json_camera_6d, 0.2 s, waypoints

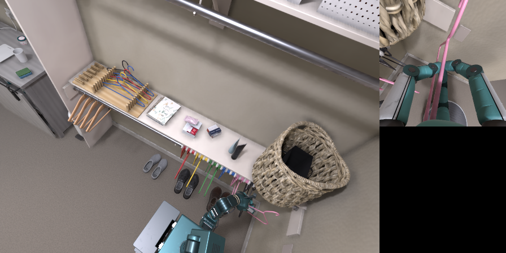R 362 479 1234, 67 56 48, -41 82 -39, 4, tips 0 -8 150, 9 5 151, -11 6 153. Base. Camera 2320, 14 -54 -83
{"arm": {"position": [0.362, 0.479, 1.234], "rotation": [0.615, -0.064, -0.786, -0.413, 0.823, -0.390], "gripper": 0.004, "thumb": [0.000, -0.008, 0.150], "index": [0.009, 0.005, 0.151], "middle": [-0.011, 0.006, 0.153]}, "base": [0.000, 0.000, 0.000]}

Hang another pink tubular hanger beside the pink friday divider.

{"arm": {"position": [0.381, 0.492, 1.245], "rotation": [0.637, -0.124, -0.761, -0.323, 0.853, -0.409], "gripper": 0.004, "thumb": [0.000, -0.009, 0.151], "index": [0.008, 0.004, 0.152], "middle": [-0.010, 0.006, 0.152]}, "base": [-0.001, 0.000, -0.001]}
